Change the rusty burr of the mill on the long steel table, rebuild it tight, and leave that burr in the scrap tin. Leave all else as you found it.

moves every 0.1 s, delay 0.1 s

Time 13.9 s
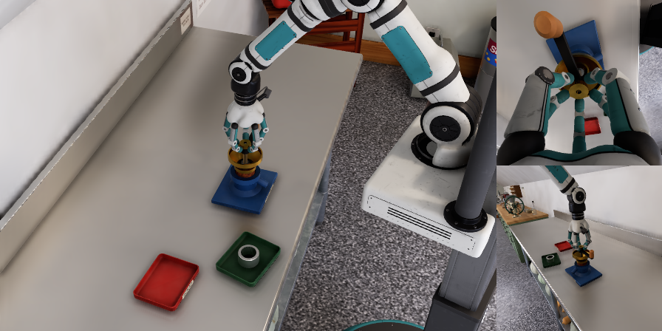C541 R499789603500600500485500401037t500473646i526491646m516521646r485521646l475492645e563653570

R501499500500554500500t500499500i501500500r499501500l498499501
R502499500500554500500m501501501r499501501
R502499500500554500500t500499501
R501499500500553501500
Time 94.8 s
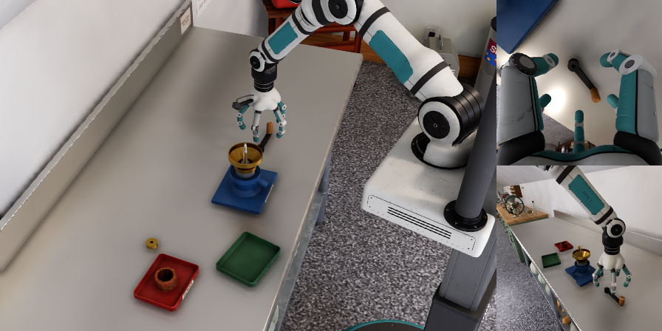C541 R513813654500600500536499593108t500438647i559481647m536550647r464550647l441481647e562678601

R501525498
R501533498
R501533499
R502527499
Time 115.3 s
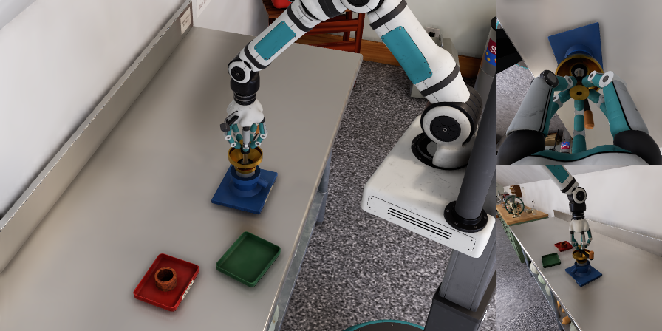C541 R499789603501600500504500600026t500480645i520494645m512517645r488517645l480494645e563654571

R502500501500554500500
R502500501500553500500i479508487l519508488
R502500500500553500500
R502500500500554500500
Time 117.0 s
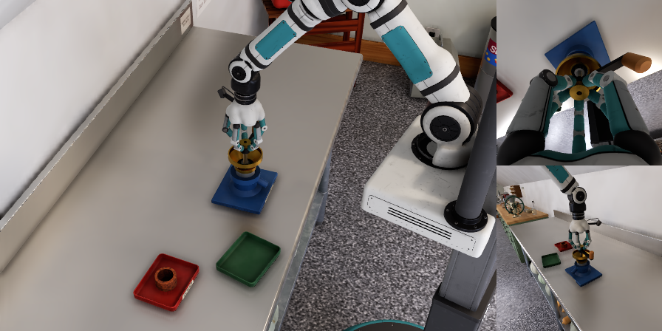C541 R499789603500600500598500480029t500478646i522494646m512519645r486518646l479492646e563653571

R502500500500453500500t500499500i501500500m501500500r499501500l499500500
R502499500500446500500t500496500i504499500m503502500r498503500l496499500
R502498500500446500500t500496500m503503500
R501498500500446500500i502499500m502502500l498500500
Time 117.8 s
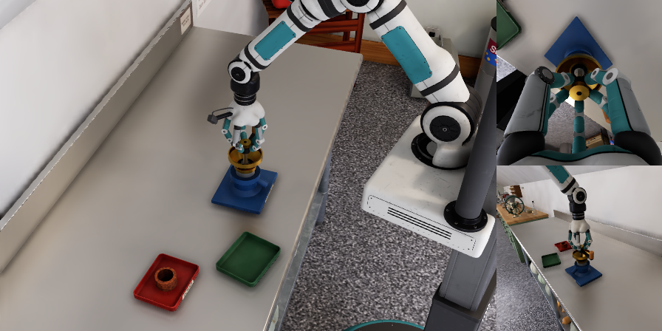C541 R499789603501600500536500593038t500473646i526492646m515522645r484522646l474492646e563654571

R502498500500447500500i501499500
R501499501500447500500l499500500
R501499500500446500500t500499500m501501500
R501499500500446500500
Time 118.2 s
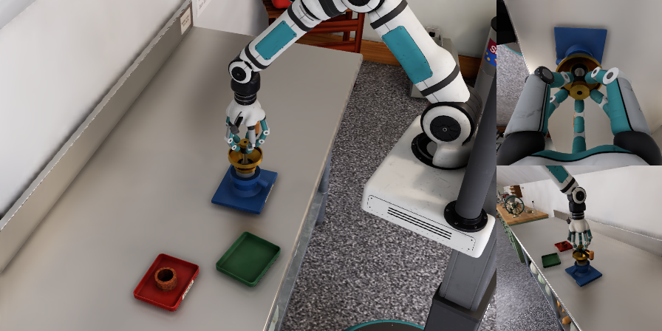C541 R499789603500600500459500591041t500472646i527491646m516523646r483523647l473491647e563653570

R502499500500446500500
R502499501500446500500
R501498501500446500500
R501498500500447500500
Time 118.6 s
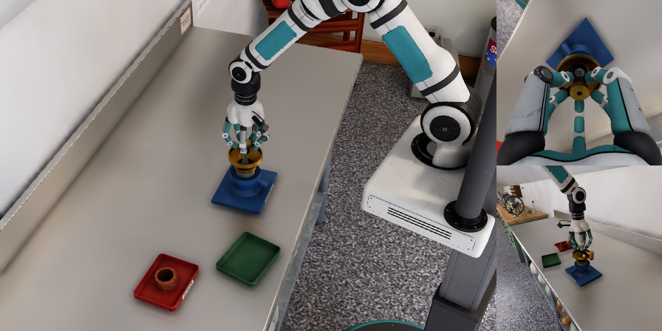C541 R499789603500600500406500534042t500471646i528491646m517523646r483523647l473491647e563653570

R502499500500447500500
R502499500500446500500
R501499500500446500500
R501499500500446500500
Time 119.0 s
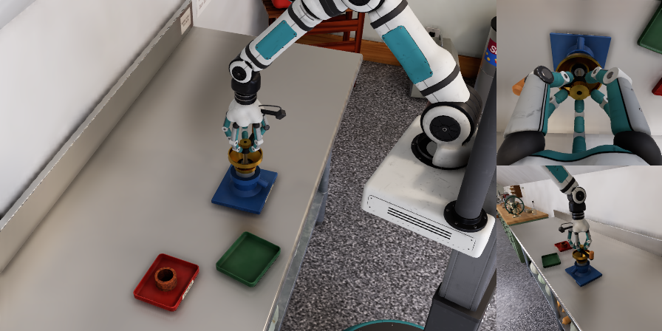C541 R499788603500600500410500456042t500471646i528491646m517524646r483523647l473491647e563653570

R502499500500446500500
R502499501500446500500
R502499501500447500500
R501499500500447500500
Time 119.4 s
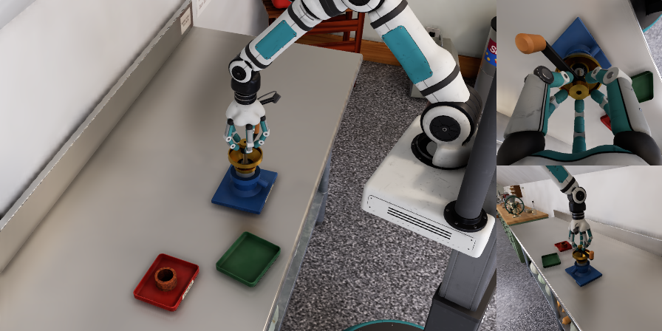C541 R499788603500600500469500405042t500471646i528491646m517524646r483523647l473491647e563653571

R501498500500446500500
R502498500500449500500
R502499500500455500500
R502499500500464500500
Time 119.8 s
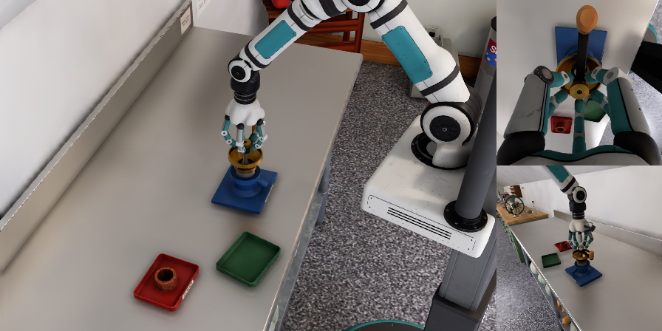C541 R499788603500600500544500410042t500471646i528491646m517524646r483523647l473491647e563653570

R501499501500474500500
R501499501500484501500
hold
R502499500
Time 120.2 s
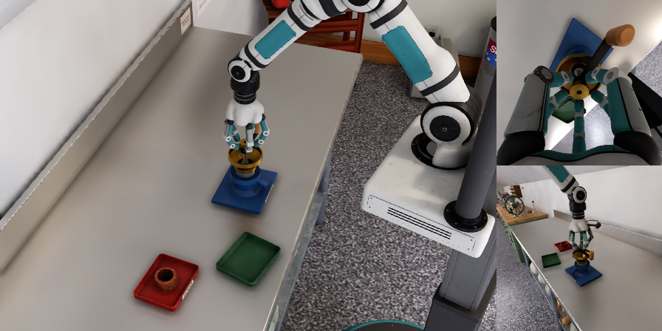C541 R498788603500600500576500436042t500471646i528491646m517524646r483523647l473491647e563653571

hold
Rr500499500
R502499500500501500500t500503500i497501500m498498500r502496500l504501500
R502499500500502500500t500504500i496501500m498497500r503496500l505501500
R501499500500503500500t500504500i496501500m498497500r503496500l505501500
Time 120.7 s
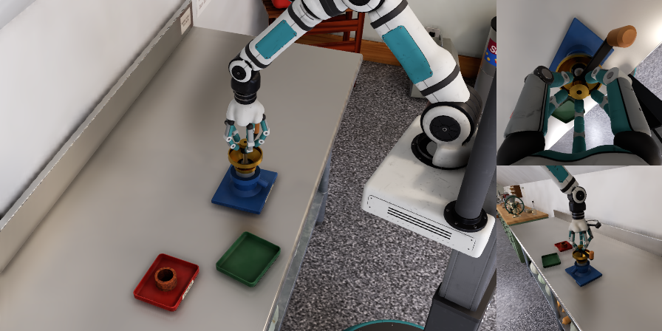C541 R499788603500600500577500436041t500471646i527491646m517523646r484522647l473491647e563653570

R501499500500504500500t500504500i495501500m498496500r503496500l505502500
R502499501500508500500t500504500i496501500m498497500
R502499501500513500500t500502500i499500500r501499499l501500500
R502499501500526500500t500503498i494502497m497496497r505493496l507502496
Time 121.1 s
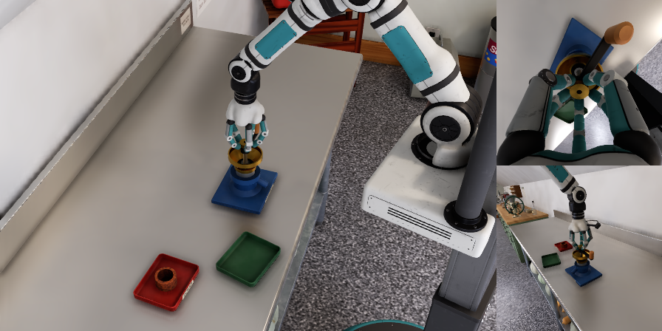C541 R499788603500600500572500430031t500477646i522493647m514519646r487518647l479493647e563653570

R502499500500541500500t500507496i489504494m493491494r508488493l513503493
R501499500500551500500t500509495i487505493m492489493r509486492l515504492
R501499501500553500500t500512494i484506491m490488492r511484489l518505490
R502498501500554500500t500514492i481507488m488485489r512481486l521506487
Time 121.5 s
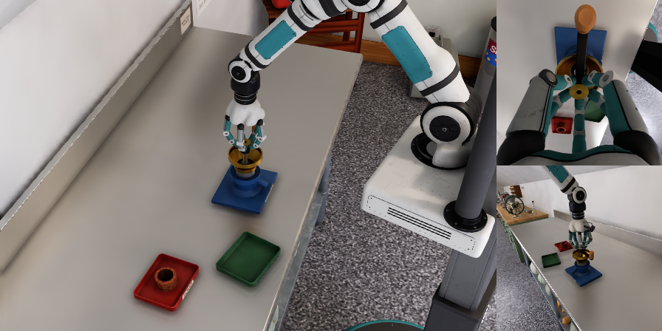C541 R499788603500600500525500403027t500478646i520493646m513517645r488517646l480494646e563653570

R502498501500554501500i480507488m487485489l522505487
R502498500500554500500
R502498500500553500500r512481487
R502498500500553500500i481507488m487486489
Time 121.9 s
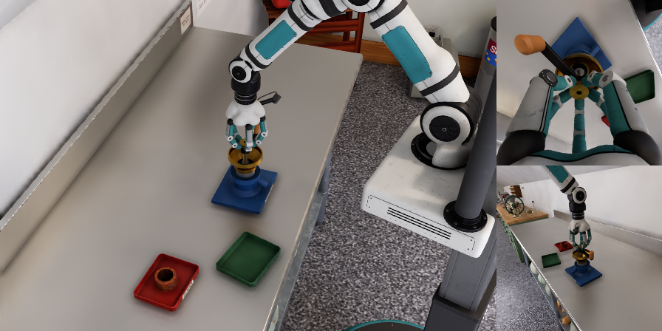C541 R499788603500600500449500414026t500479645i519493645m513516645r488517646l480494646e563653571

R502498500500554500500
R502498501500554500500
R502498501500554500500
R502498500500554500500
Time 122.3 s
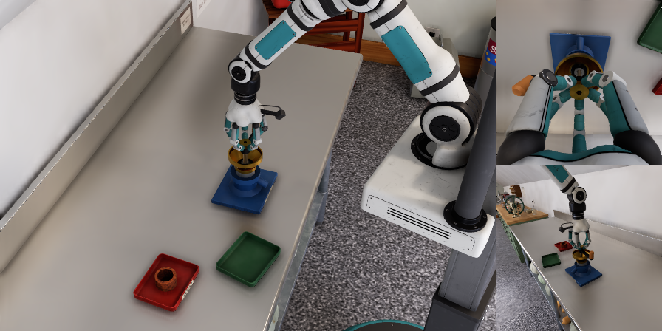C541 R499788603500600500403500476026t500479645i519493645m513516645r488517646l480494646e563653570

R502498500500553500500
R502498500500553500500
R502498500500554500500m486487490l522504487
R502498500500554500500
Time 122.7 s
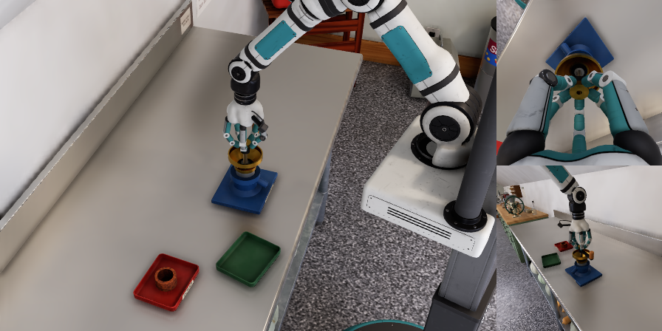C541 R499788603500600500415500552026t500479645i519493645m513516645r488517646l480494646e563653570

R502498500500553500500
R502498500500553501500
R502498500500554501500
R502498500500554500500
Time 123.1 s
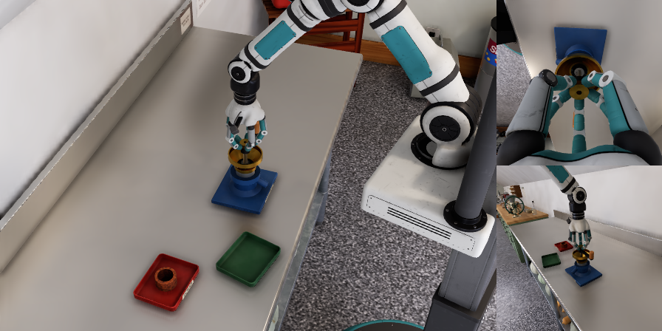C541 R499788603500600500477500597026t500479645i519493645m513517645r488517646l480494646e563653570

R502498500500554500500
R502498500500554500500
R502498500500554500500
R502498500500553500500
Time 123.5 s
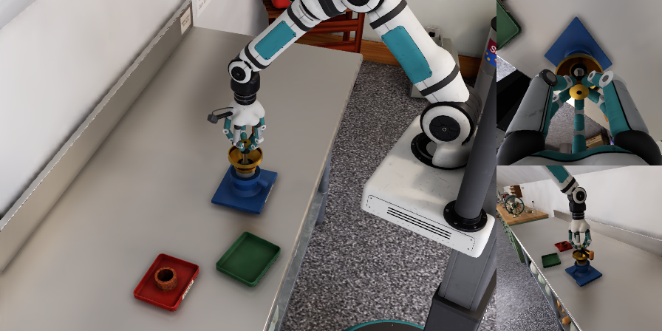C541 R499788603500600500554500584026t500479645i520493645m513517645r488517646l480494646e563653570

R502498500500553501500
R502498500500552501500
R501498500500548500500
R501498500500540500500
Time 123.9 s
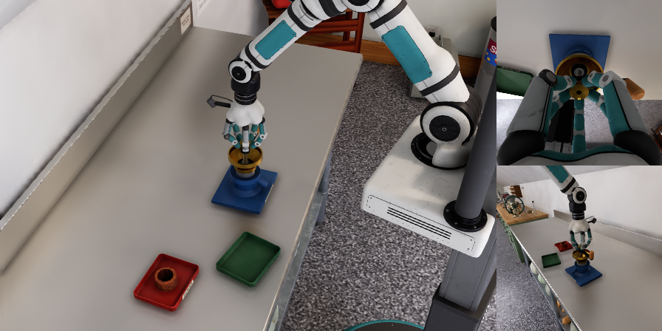C541 R499789603500600500595500531026t500479645i520493645m512517645r488516646l480494646e563653571

R501498500500530500500
R501498500500520500500t500510495i485506492m489490493r509484490l519502490
R501498500500510500500t500509496i488505493m490492494r508486492l516501492
hold
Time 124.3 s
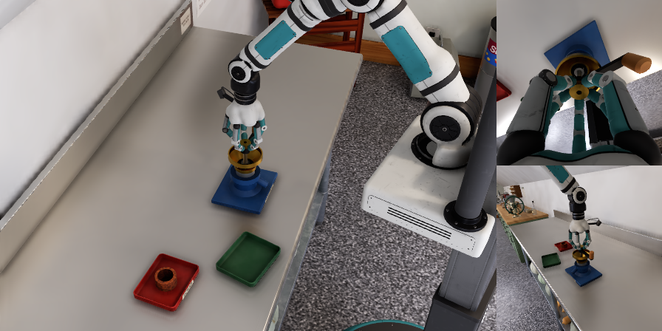C541 R499789603500600500597499476026t500479645i520493645m512517645r488516646l480494646e563654571

Rm491492494l516503492
Ri487504493
Rt500506497i491502496m494494496r506491495l510502495
R502498500500499500500t500501499i498501499m499499499r502498499l503501499
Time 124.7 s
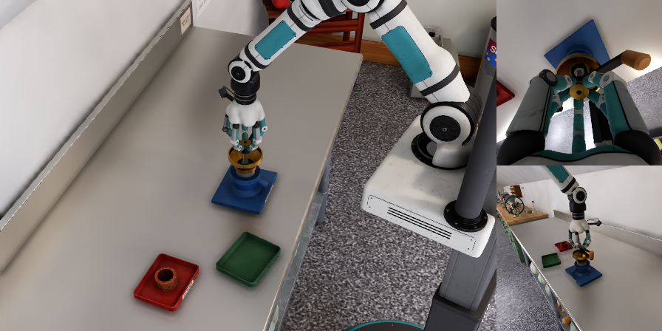C541 R499788603500600500596499473027t500478645i520494645m512518645r487516646l480492646e563654571

R502498500500496500500t500499500i501500500m500501500r500501500l500499500
R501499500500489500500l500500499
R501499501500479501500t500499500m500501500r500500499l499500500
R502499501500464501500i500499500m501500500r500501500l499500500
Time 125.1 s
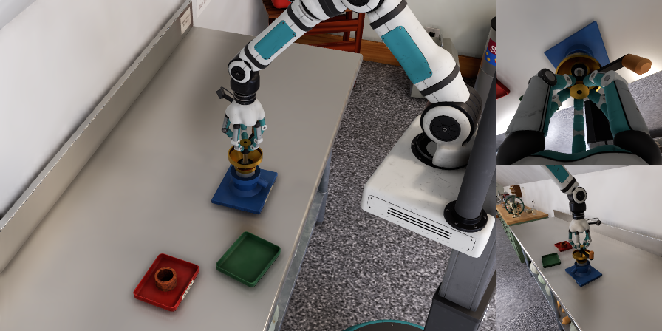C541 R499788603501600500598499481030t500477646i522494646m513519645r486517647l479492646e563653571

R502499501500452500500t500496500i503498500m503502500r499503500l496499500
R502499500500447500500t500497500i504498500r498503500l496499500
R502499500500446500500i503499500
R502499500500446500500t500498500i502499500m501502500r498503500l497500500
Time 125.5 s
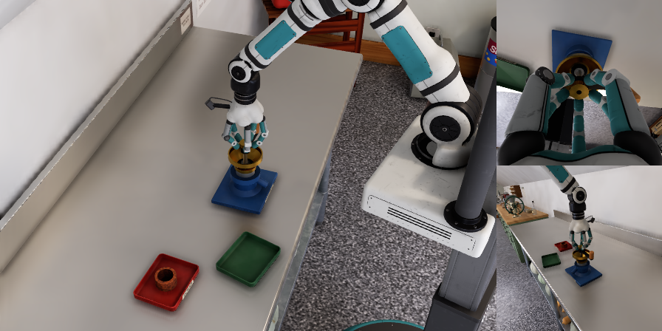C541 R499788603500600500585500552036t500473646i525493646m515521645r484520647l476491646e563653571

R501499500500446500500t500498501i502499501m502502501r499503500l497500500
R501499500500447500500
R502499500500447500500
R502499500500446500500i501499500r500501500
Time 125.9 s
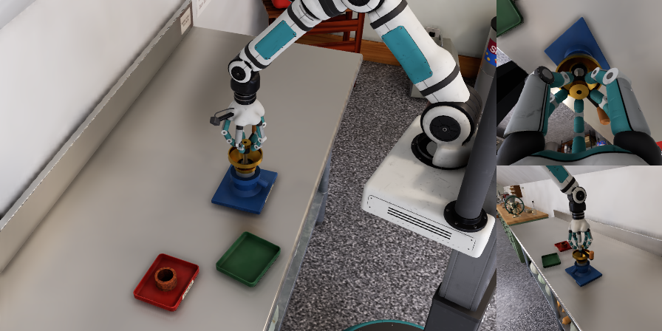C541 R499788603500600500523500597041t500471647i527492647m516523646r483523647l473491646e563653570

R501499501500446500500
R501499501500446500500
R502499500500446500500
R502499500500446500500
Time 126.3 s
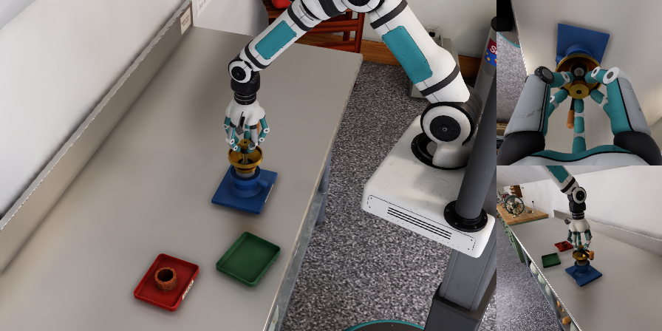C541 R499788603500600500446500584042t500471647i528491646m517523646r483523647l472491646e563653570

R502499500500446500500
R501499501500446500500
R501499501500446500500
R501499500500446500500
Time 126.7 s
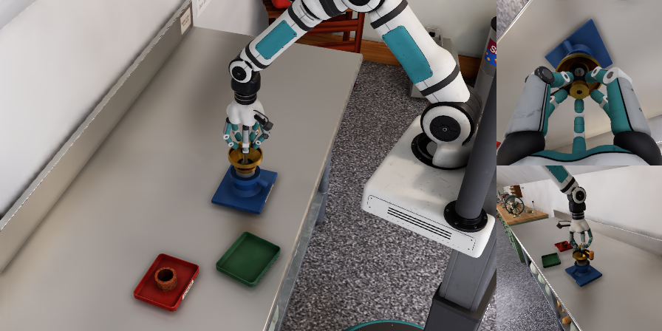C541 R499788603500600500402500520042t500471647i528491646m517523646r483523647l472491646e563653570

R502499500500446500500
R502499500500446500500
R502499500500446500500
R501499500500446500500
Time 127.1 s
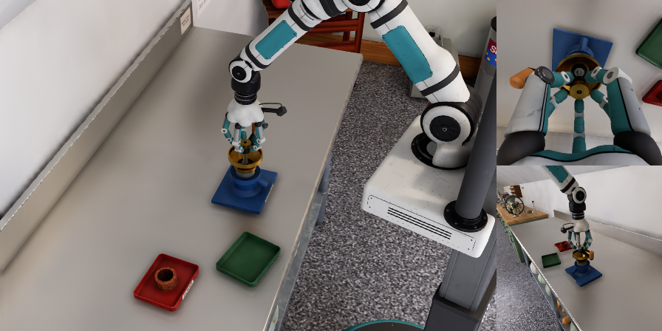C541 R499788603500600500417500444042t500471647i528491646m517523646r483523647l472491646e563653570

R501499500500447500500
R502499501500447500500
R502499501500446500500
R502499500500446500500
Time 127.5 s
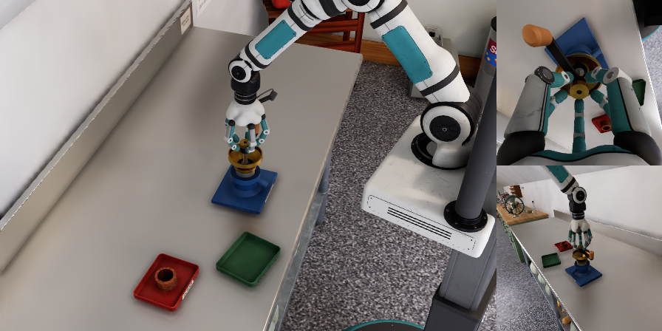C541 R499788603500600500482500402042t500471647i528491646m517523646r483523647l472491646e563653571

R502499500500446500500
R502499500500450500500
R501499500500457501500
R501499500500466501500
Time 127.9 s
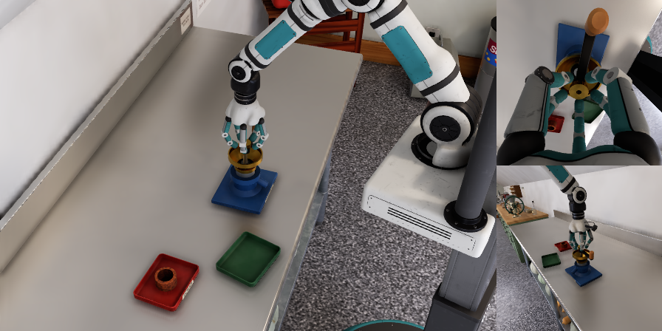C541 R499788603500600500555500416042t500471647i528491646m517523646r483523647l472491646e563653571

R502499501500476500500
R502499501500486500500
hold
hold
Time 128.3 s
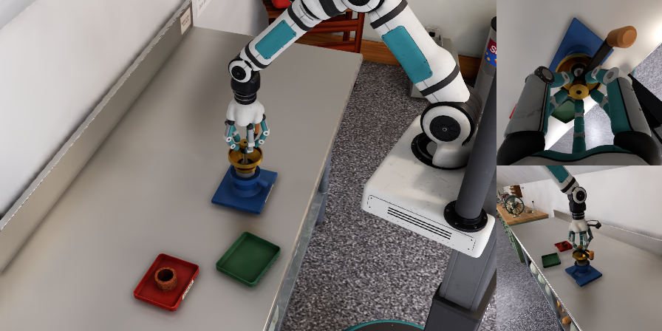C541 R499788603500600500578500437042t500471647i528491646m517523646r483523647l472491646e563653571

R501499500500502500500t500501500i499500500r501499500
R501499500500503500500t500505500i496501500m498497500r503496500l503502500
R502499500500503500500t500505500m497496500l504502500
R502499500500505500500t500505500i495502500r503496500
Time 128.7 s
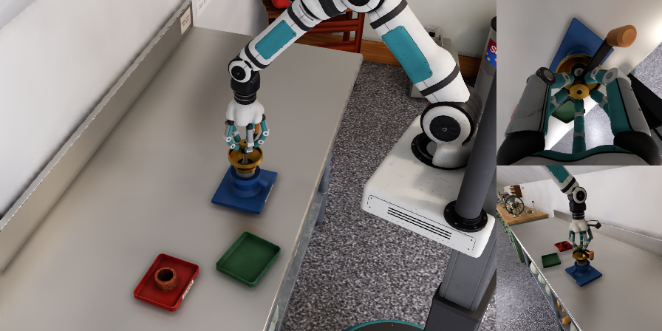C541 R499788603500600500576500435037t500474647i526491647m516522647r484522647l474491646e563653571

R502499500500510500500t500504500i495502500m497496500r503496500l504501500
R501499500500518500500l504501500
R501499500500533500500t500504498i496501498m497496498r503496498l504501498
R502500500500546500500t500509495i489504493m493490493r507489493l511503494
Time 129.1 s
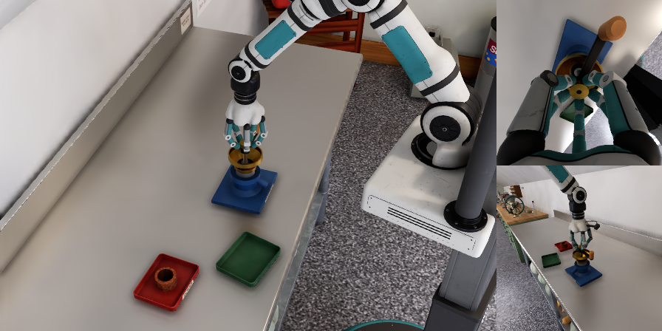C541 R499788603500600500560500420030t500478647i521493647m514518647r487518647l478493646e563653571

R502500500500552500500t500512494i486505491m490487491r509486491l514504492
R502499500500553500500i487505493m491489493r508488492l512504494
R501498501500554500500t500512494i486506492m490488492r509487491l514504493
R501498501500554500500t500513493i485506492m489487491r510486490l515504492
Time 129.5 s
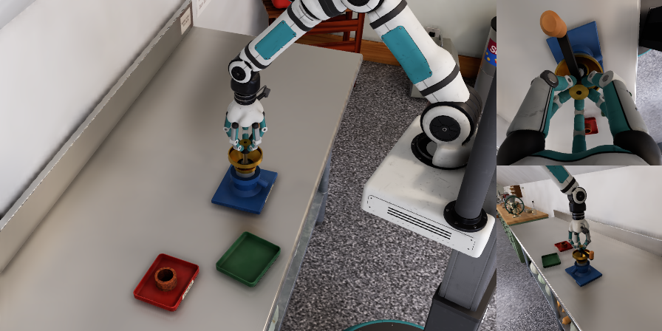C541 R499789603500600500489500401026t500479646i520493645m513517645r488517646l479494645e563653571

R501498500500554500500t500512493
R502498500500554501500
R502498500500553500500t500513493i485506491m489486490r510485490l516504491
R502498501500553500500t500514492i483507490m488485489r511484489l517504490
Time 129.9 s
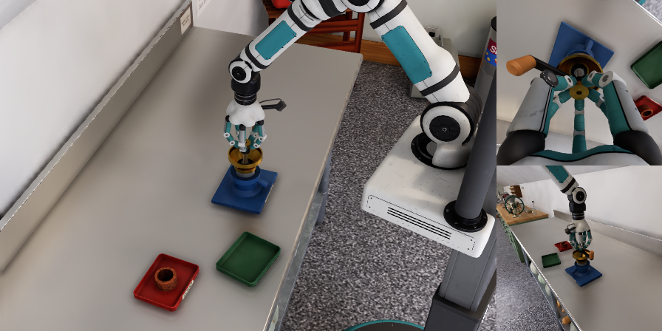C541 R499789603500600500421500439026t500479646i519493645m512517645r488517646l479494645e563653571

R501498501500554500500r511483488l518504490
R501498500500554500500i482507489m488484488
R502498500500554500500t500515492m487483488r512482488l518504490
R502498501500554500500
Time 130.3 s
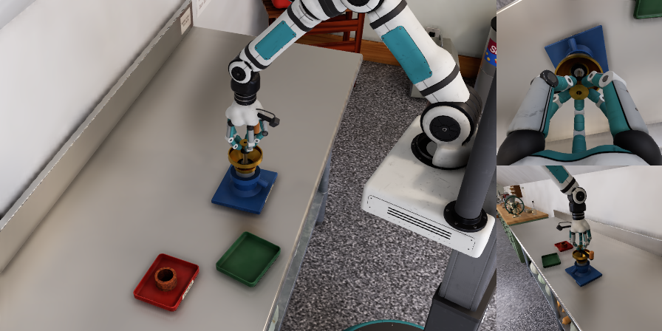C541 R499789603500600500401500513026t500479646i519493645m512517645r488517645l480494645e563653571

R502498501500554500500
R502498501500553500500
R502498500500553500500
R502498500500554500500
